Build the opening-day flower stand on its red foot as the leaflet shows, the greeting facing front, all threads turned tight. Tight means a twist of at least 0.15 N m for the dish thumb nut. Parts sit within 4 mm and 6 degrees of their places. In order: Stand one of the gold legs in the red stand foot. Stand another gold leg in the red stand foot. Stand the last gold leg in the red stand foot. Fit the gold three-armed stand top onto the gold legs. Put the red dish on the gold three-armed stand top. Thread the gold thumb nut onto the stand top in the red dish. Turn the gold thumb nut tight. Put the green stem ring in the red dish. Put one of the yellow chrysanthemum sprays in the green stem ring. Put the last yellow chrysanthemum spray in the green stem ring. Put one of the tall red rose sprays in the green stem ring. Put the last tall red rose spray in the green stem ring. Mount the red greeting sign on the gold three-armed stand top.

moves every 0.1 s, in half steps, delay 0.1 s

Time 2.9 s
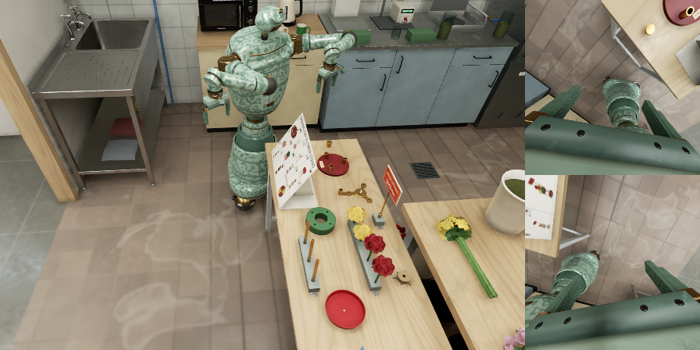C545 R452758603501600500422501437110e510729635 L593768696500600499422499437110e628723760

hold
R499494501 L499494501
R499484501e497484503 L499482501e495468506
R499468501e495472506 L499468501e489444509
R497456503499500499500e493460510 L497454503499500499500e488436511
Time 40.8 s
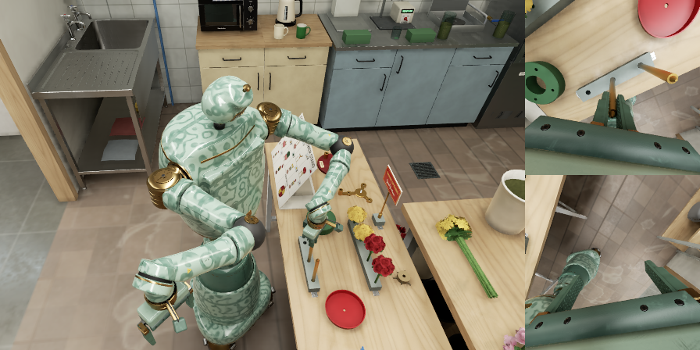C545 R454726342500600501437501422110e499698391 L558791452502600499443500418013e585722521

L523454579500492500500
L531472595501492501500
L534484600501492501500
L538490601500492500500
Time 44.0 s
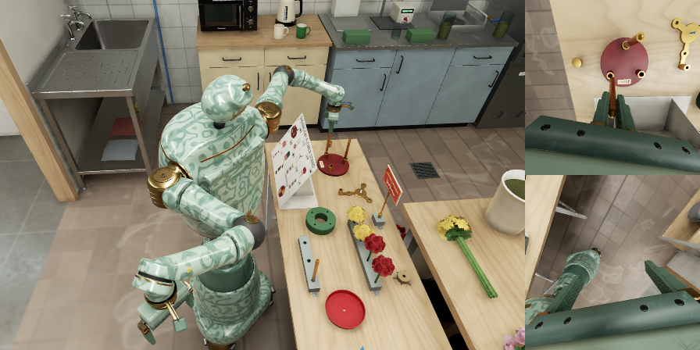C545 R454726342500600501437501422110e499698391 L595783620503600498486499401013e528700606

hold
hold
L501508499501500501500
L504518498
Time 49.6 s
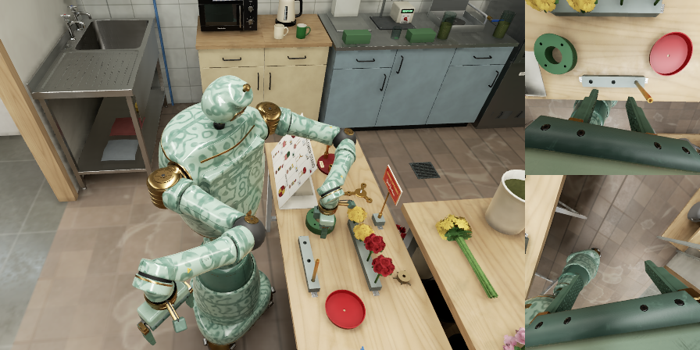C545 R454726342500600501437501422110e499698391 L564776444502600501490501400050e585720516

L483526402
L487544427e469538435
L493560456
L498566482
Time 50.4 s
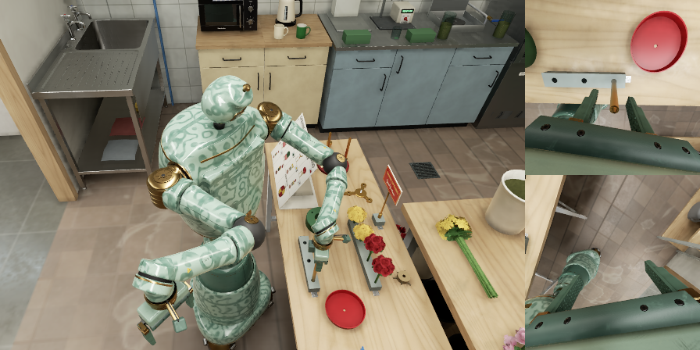C545 R454726342500600501437501422110e499698391 L561799430502600500490500400050e575734501

hold
hold
hold
L496496499
L491496495
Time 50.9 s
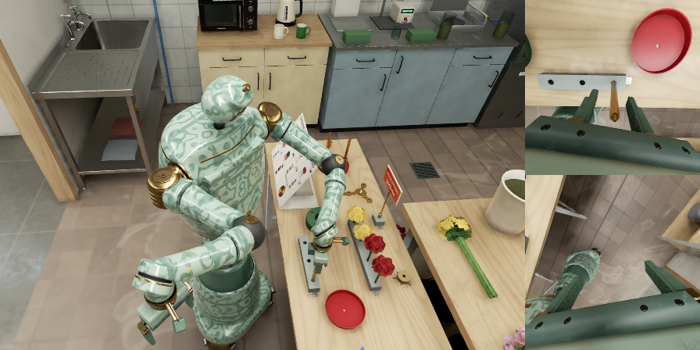C545 R454726342500600501437501422110e499698391 L561799430502600500490500400050e575735501

L494496495
hold
hold
L499500501500500500460
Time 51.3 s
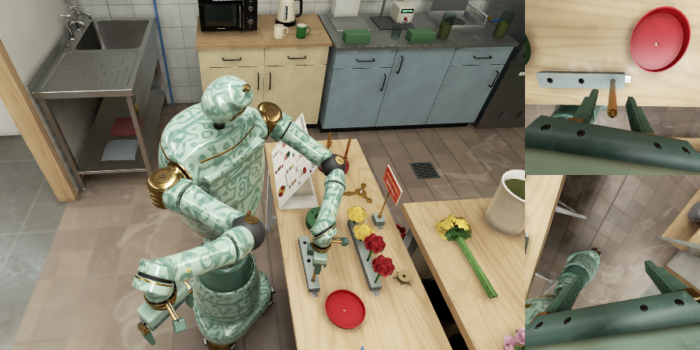C545 R454726342500600501437501422110e499698391 L560798429502600500491500400050e575735500

L499500501500500500460
L499498501500500500460
L500498500500500500483
hold
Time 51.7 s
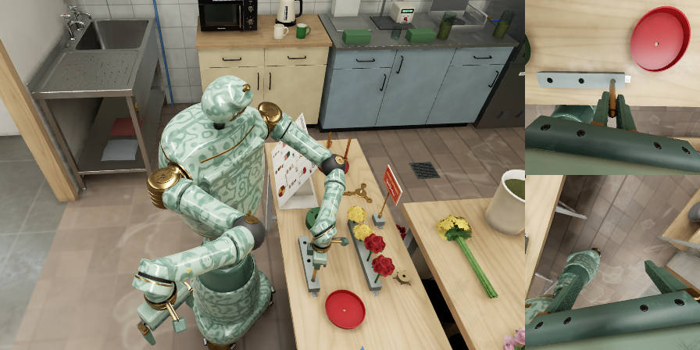C545 R454726342500600501437501422110e499698391 L560799429502600500491500400013e575735500

hold
L499494501
L499470501
L500444506
L507434531500500500500
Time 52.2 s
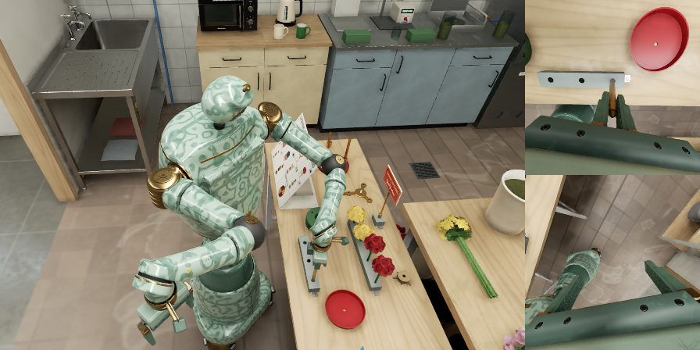C545 R454726342500600501437501422110e499698391 L560794429502600500490500400013e576731500

L512438562
L519454587
L521472602e527484599
L523486609
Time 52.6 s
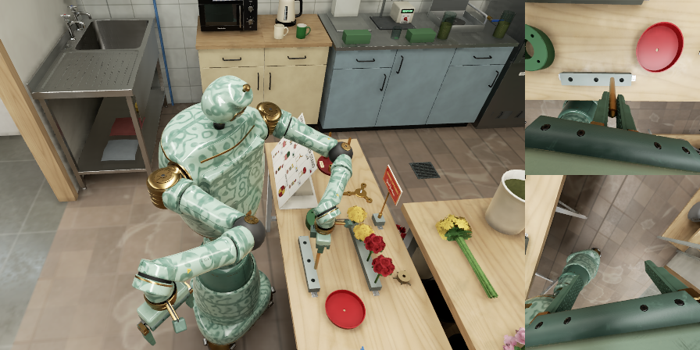C545 R454726342500600501437501422110e499698391 L564783444503600499490499400013e583725517

L522492611501502501500
L522496611
L523498609
L523500609
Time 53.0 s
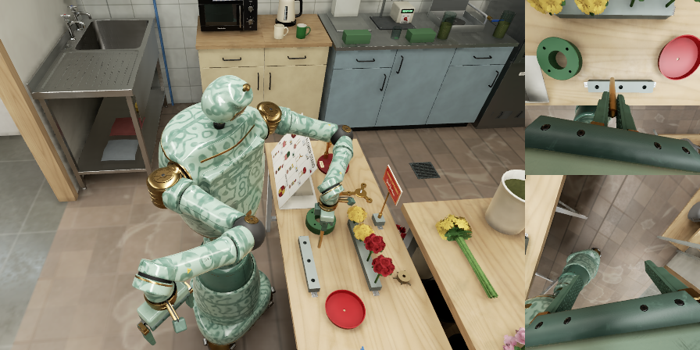C545 R454726342500600501437501422110e499698391 L569781467503600499489499401013e584722541

L523500609
L522500611
L523498609
L523498609500502500500
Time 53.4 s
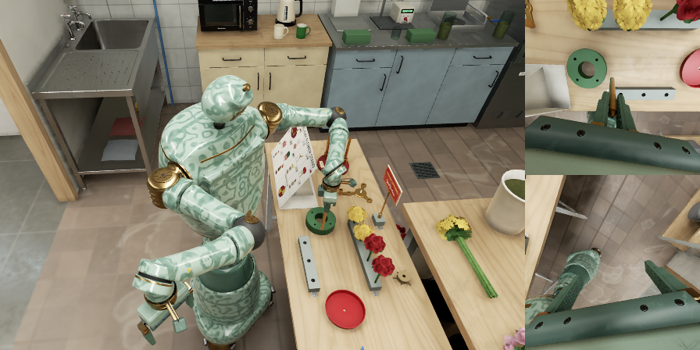C545 R454726342500600501437501422110e499698391 L575781490503600499489499401013e577716566

L523498609
L523498609
L522498608501500501500
L522498608
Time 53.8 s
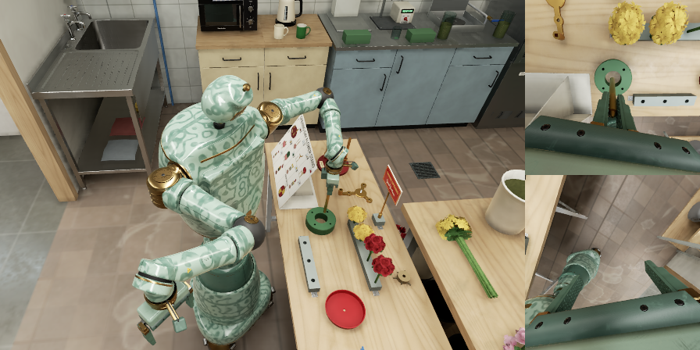C545 R454726342500600501437501422110e499698391 L580781514503600499488499401013e564706586

L524498608
L524496608500500500500
L523496609
L522498608e441466530
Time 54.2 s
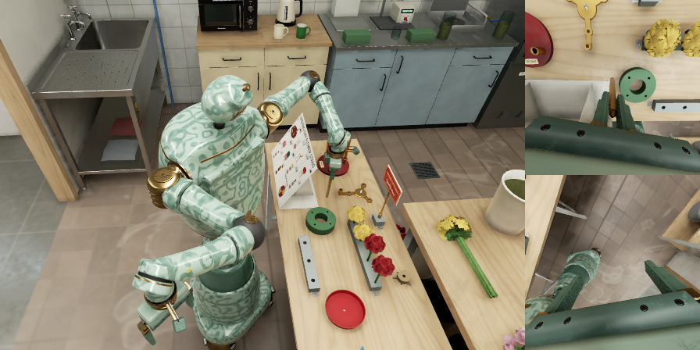C545 R454726342500600501437501422110e499698391 L586781537502600499488499401013e549694596

L523498606500502500500e446476524
L524498608e450478520
L523498609e461486513
L522498608e469490510
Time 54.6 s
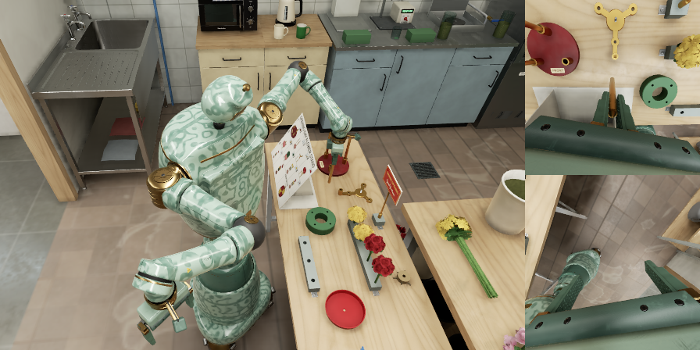C545 R454726342500600501437501422110e499698391 L592780564502600498487498401013e539690601

L522500608e476496508
L523504606e483504507
L523506601e490508505
L517508580501502499500
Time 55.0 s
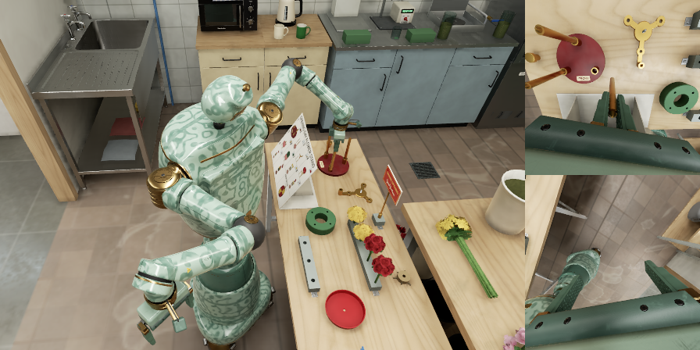C545 R454726342500600501437501422110e499698391 L597781584502600498487498401013e535690602

L511510553
L504508525
hold
hold
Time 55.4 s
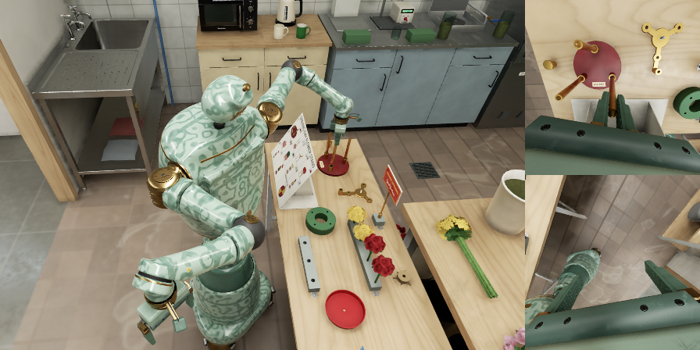C545 R454726342500600501437501422110e499698391 L599783594503600499487499401013e535691602

hold
L500510497
L498520496
L498518496
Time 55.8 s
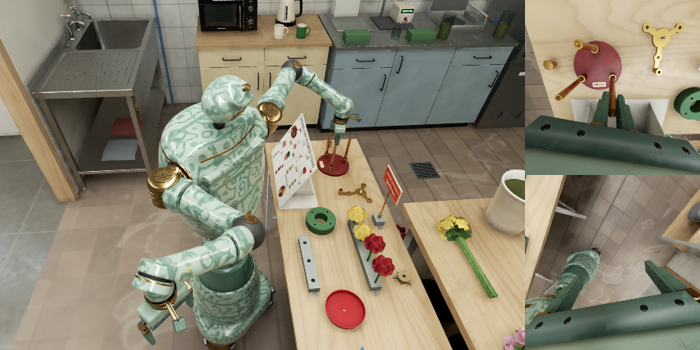C545 R454726342500600501437501422110e499698391 L599785594503600499487499401013e536692602

L499514499
L497514500
L500516500
L500526500501500501500
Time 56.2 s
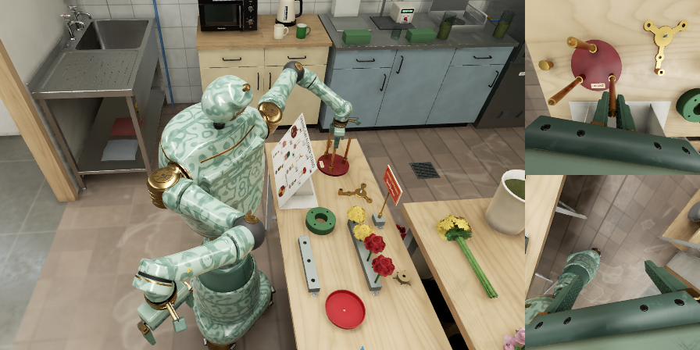C545 R454726342500600501437501422110e499698391 L599788593503600499487499401013e538693602

L500536500
L499534501
L499524501
hold
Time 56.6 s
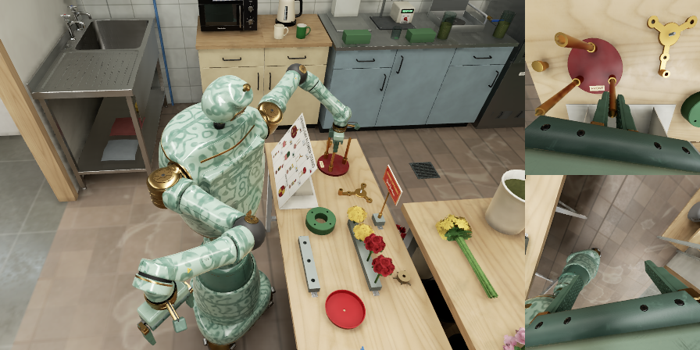C545 R455726342500600501437501422110e499698391 L599796593502600499487499401013e541695601

L500502500
L500500500
hold
L499500501500500500522
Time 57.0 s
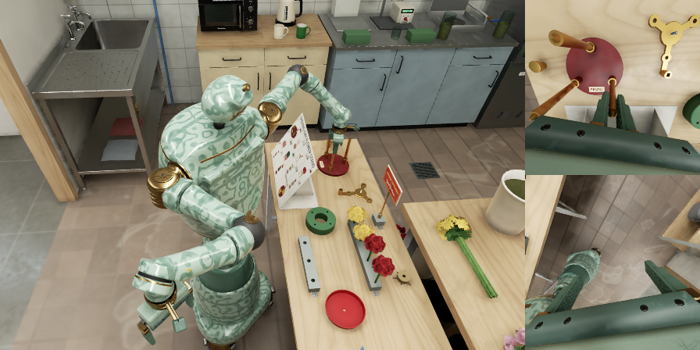C545 R454726342500600501437501422110e499698391 L599796593502600499487499401013e542696600

hold
hold
hold
L499494499
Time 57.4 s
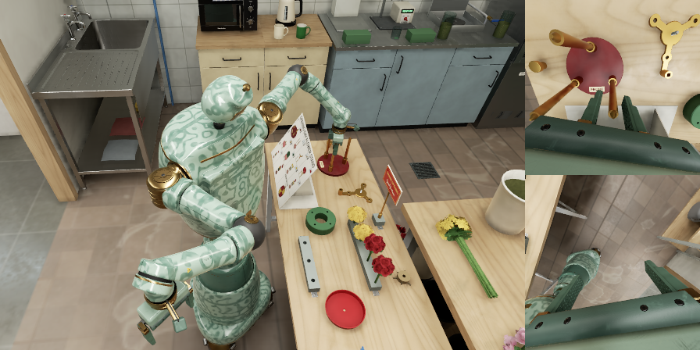C545 R454726342500600501437501422110e499698391 L599797594502600499487499401035e542696600

L499470499
L501444499e472488510
L504428496500498500500
L511430488500494500491
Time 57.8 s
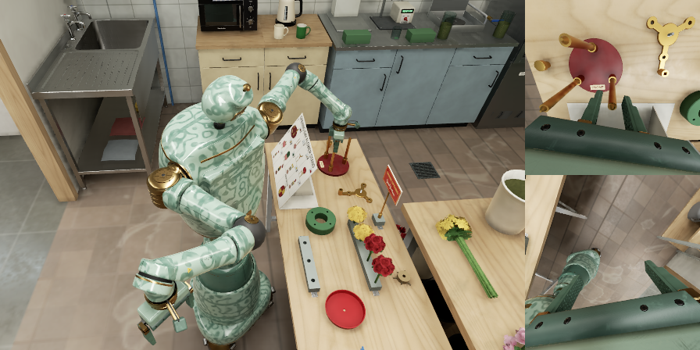C545 R454726342500600501437501422110e499698391 L599786593503600499487499401035e537693602

L535466461500488500500
L560506436500482500500
L571536427500478500500
L568550430500478500500
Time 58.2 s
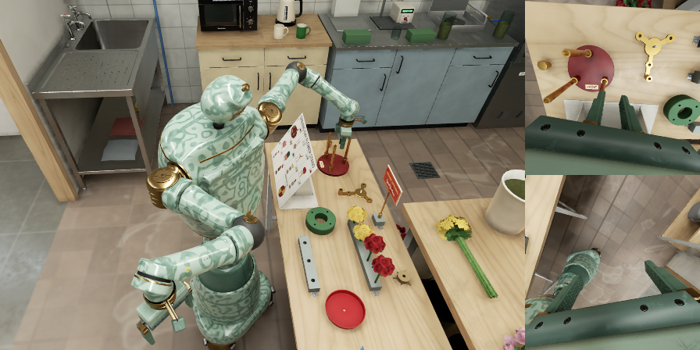C545 R454726342500600501437501422110e499698391 L608784583503600499497499400026e547695598

L564556431501478499500
L563558433501478499500
L559566437501478499500
L557572439500478497500
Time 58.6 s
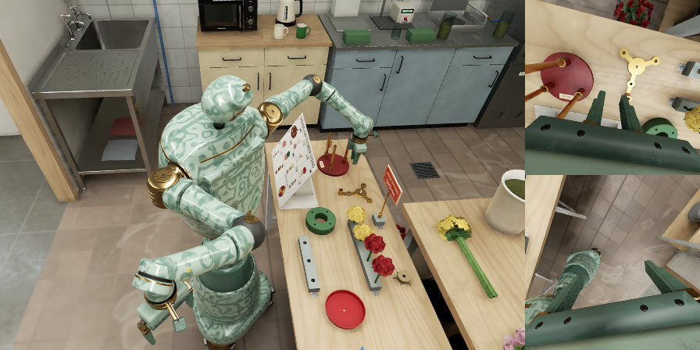C545 R454726342500600501437501422110e499698391 L622796568502600500514500401026e563707587

L549580448500478497500
L540586458501480499500
L527580473501484499500
L515564486500486497500
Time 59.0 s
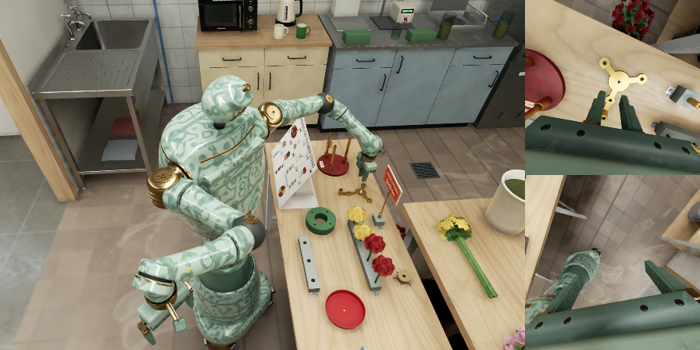C545 R454726342500600501437501422110e499698391 L632816557502600500531500405026e573720572

L505536497e510518477
hold
L499500501501500499500
L499498501
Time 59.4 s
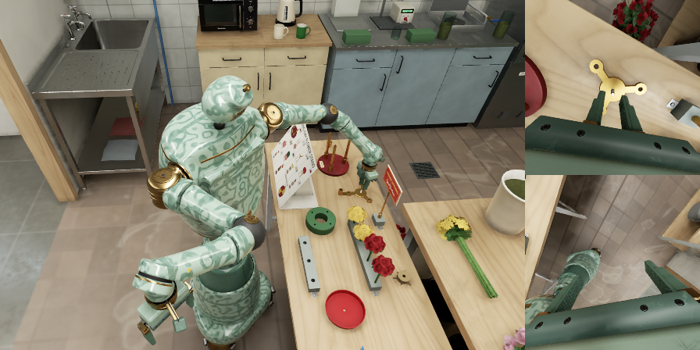C545 R454726342500600501437501422110e499698391 L632821556503600500534499406026e574723569

hold
L500502500
L501518499
L501534499
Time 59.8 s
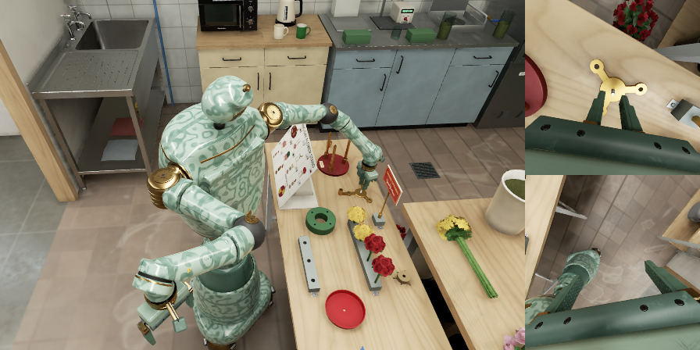C545 R454726342500600501437501422110e499698391 L632822556503600501534500406026e574724568

L500540497
L501536499
L499522501
hold
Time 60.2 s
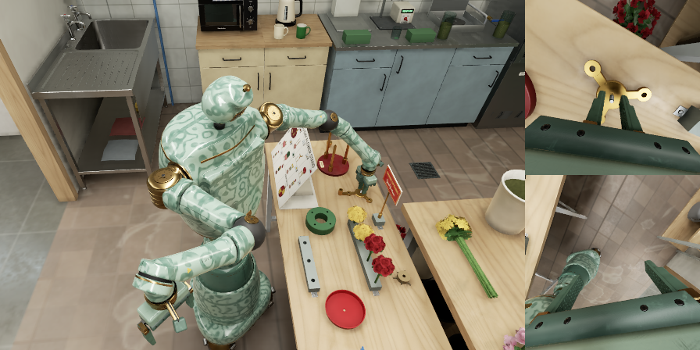C545 R454726342500600501437501422110e499698391 L633830556502600500534500406026e575730563

hold
hold
L500500500500500500474
hold
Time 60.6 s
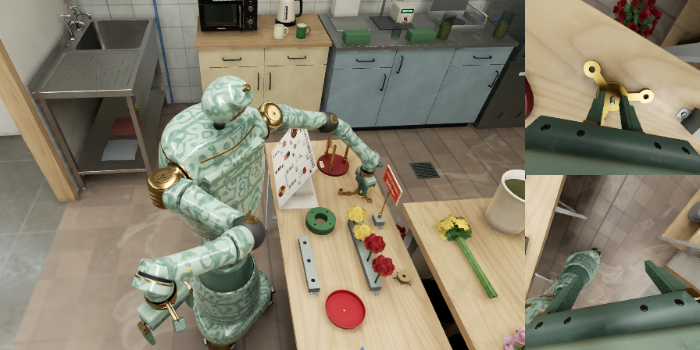C545 R454726342500600501437501422110e499698391 L633830556503600501534500406007e575730563

hold
L500498500
L500496500500502500500
L500480500500510500500
L500464500500518500500
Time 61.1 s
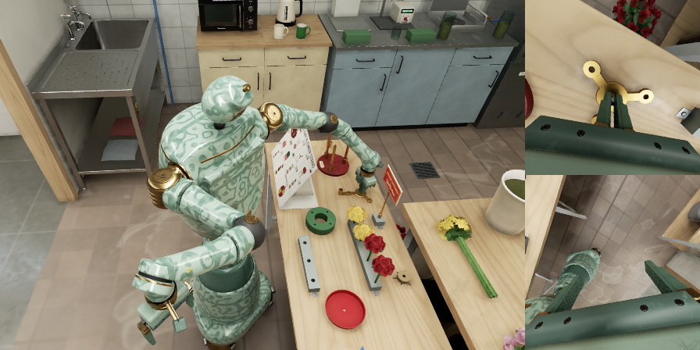C545 R455726342500600501437501422110e499698391 L633828556503600500529500404007e575728564

L497456500500528500500
L499456499500534500500
L499456499499538501500
L499458499499538501500
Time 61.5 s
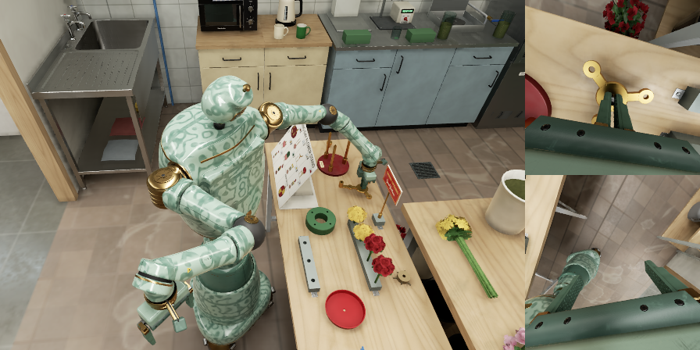C545 R454726342500600501437501422110e499698391 L633819556503600500507499400007e574722570

L499458501500536500500
L499458501500536500500
L499458501500538503500
L499460501500538503500
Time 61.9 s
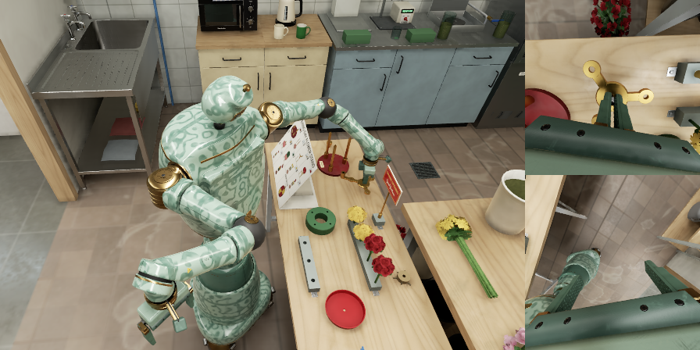C545 R454726342500600501437501422110e499698391 L633810556503600499478500402007e572717575

L497460503500536500500
L497460503500536500500
L496458504499536501500
L495458506499536501500
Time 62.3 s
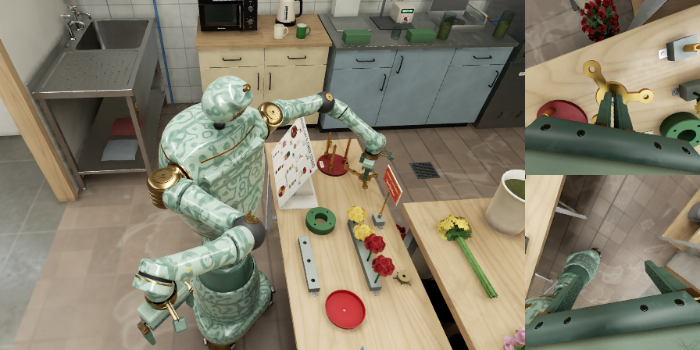C545 R454726342500600501437501422110e499698391 L632802557503600498452500412007e570713578

L492460509500538500500
L492460512500538500500
L492460512499536501500
L491462513499536501500
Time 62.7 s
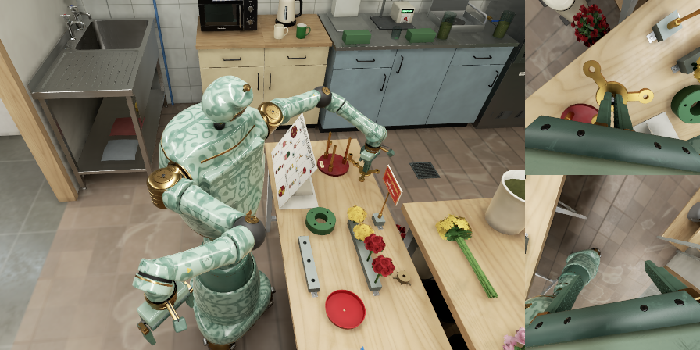C545 R454726342500600501437501422110e499698391 L631793559502600497429499429007e567709583

L490464518500538500500
L488466519501538501500
L487466521501536501500
L486468522500536500500
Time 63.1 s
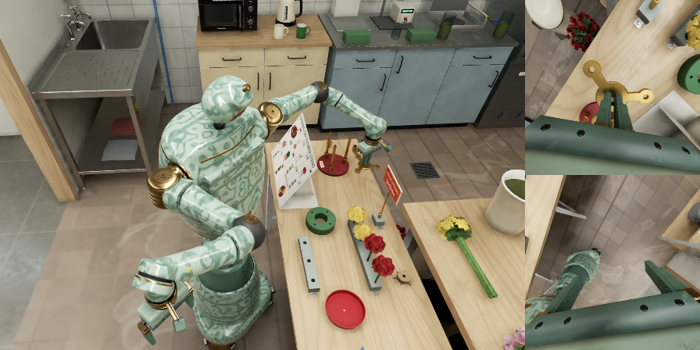C545 R454726342500600501437501422110e499698391 L628785564501600497411500455007e563706586

L484472526499536501500
L483474528499536501500
L482476529500538500500
L480478531500538500500
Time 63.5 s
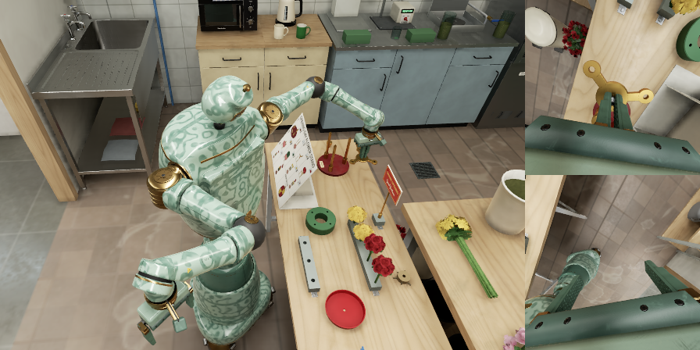C545 R454726342500600501437501422110e499698391 L625780569500600497402500479007e559702590

L480480531500536500500
L481484534500536500500
L481488534500538500500e477496517
L479490535501538501500
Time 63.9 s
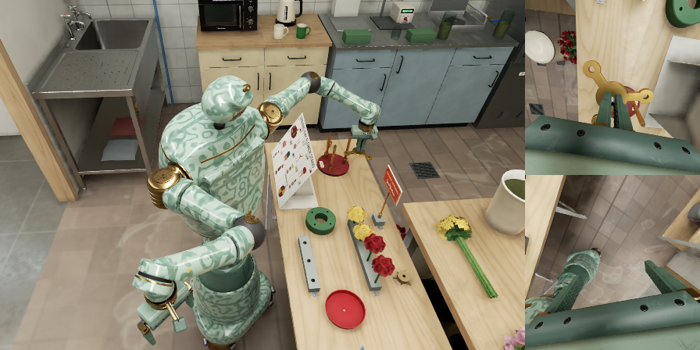C545 R454726342500600501437501422110e499698391 L621777577500600497401500511007e554699594

L479490535501536501500
L479492535500536500500
L478492534500536500500
L478494534500538500500
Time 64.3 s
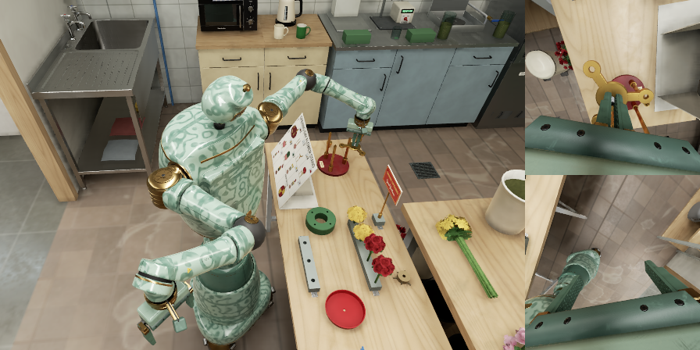C545 R454726342500600501437501422110e499698391 L617776584499600497406500534007e549698597

L478494537500538500500
L478494537500536500500
L479494535500536500500
L479494535500538500500
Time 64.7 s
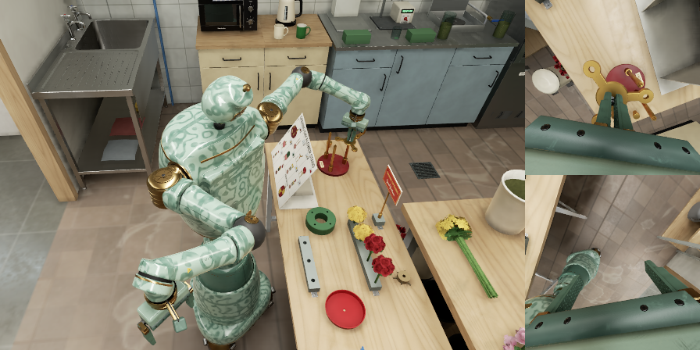C545 R454726342500600501437501422110e499698391 L612775592498600498420500559007e545696599

L479496535501538501500
L479496535501536501500
L479496535500536500500
L479498535499538501500
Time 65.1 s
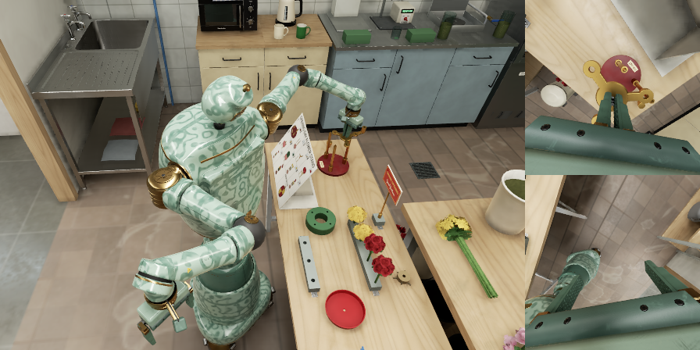C545 R454726342500600501437501422110e499698391 L608774600497600499440499580007e541696601

L479500535500536500500
L482504529500532500500e482510508
L487504521500524500500
L492504512500516500500
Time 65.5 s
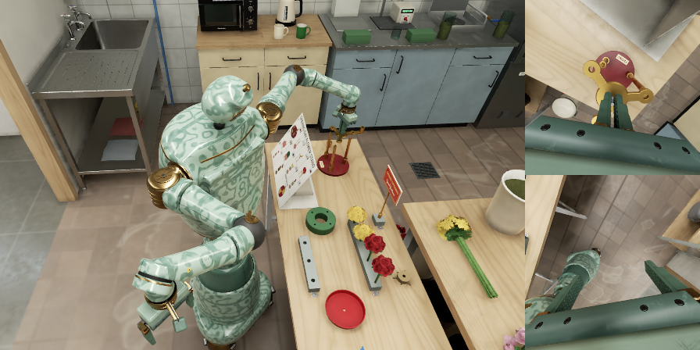C545 R454726342500600501437501422110e499698391 L605775606497600499460499592007e537697602

hold
L499500501
hold
hold
L496514502499502499500
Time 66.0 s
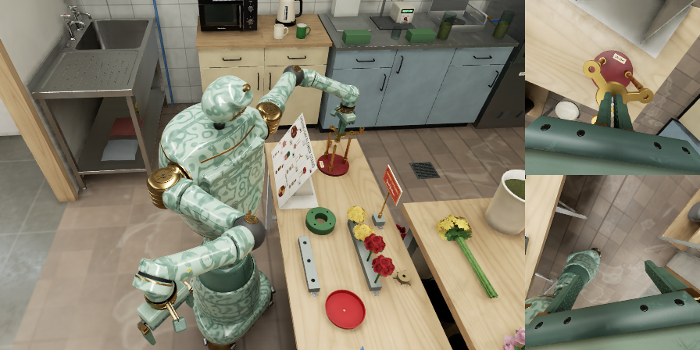C545 R454726342500600501437501422110e499698391 L604776607497600500463499593007e537698602

L493526502497502500500
L496524502497502500500
L500514500
L500514500
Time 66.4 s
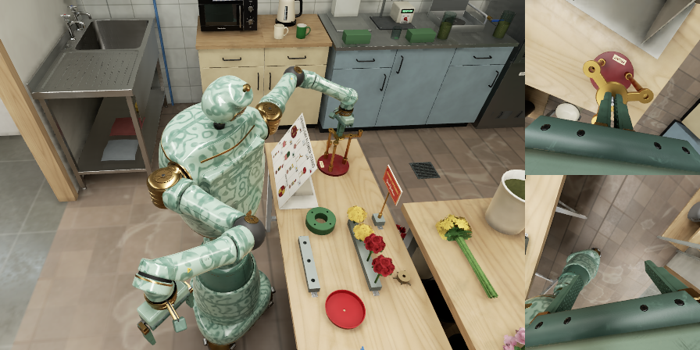C545 R454726342500600501437501422110e499698391 L604781607497600498465501594007e538699602

L497518500
hold
L500502500
hold
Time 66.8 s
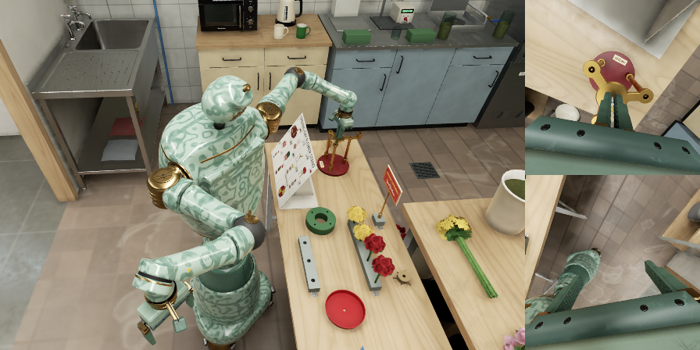C545 R454726342500600501437501422110e499698391 L604783607497600498464501593007e539699602

hold
L500500500500500500515
hold
hold
hold
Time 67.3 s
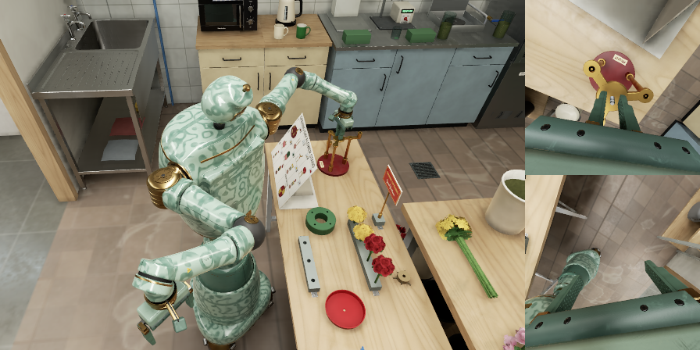C545 R454726342500600501437501422110e499698391 L604783607497600498464501593022e539700602

L497494500
L499470499
L498446493500500500504
L496448459
L491464423499498499500
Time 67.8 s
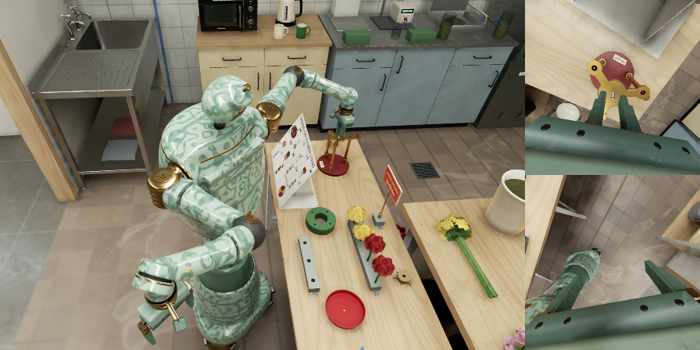C545 R454726342500600501437501422110e499698391 L603776606497600498464501593026e536697603

L489488401497498497500
L488508393e500500500
L490522392496500499500
L490526392
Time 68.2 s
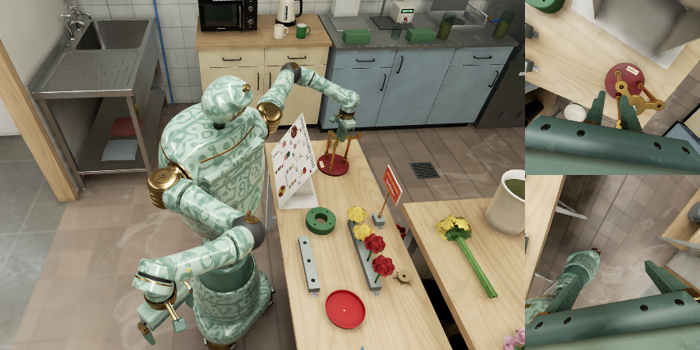C545 R454726342500600501437501422110e499698391 L601774584499600497464502593026e536695603

L488528393496498499500
L488528393
L487530394
L489530396496500499500
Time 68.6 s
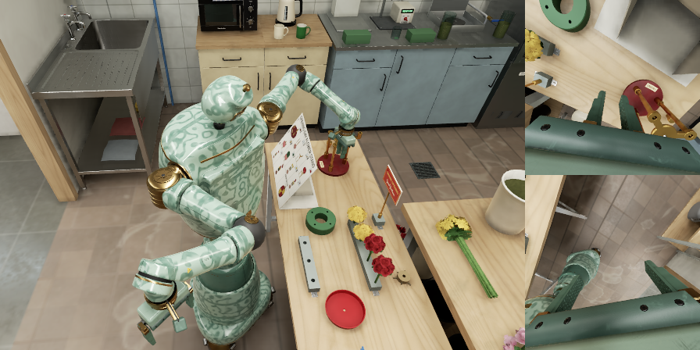C545 R454726342500600501437501422110e499698391 L598782558499600495463505593026e544697599

L490528394
L490528394497500497500
L488528393497498497500
L489528396
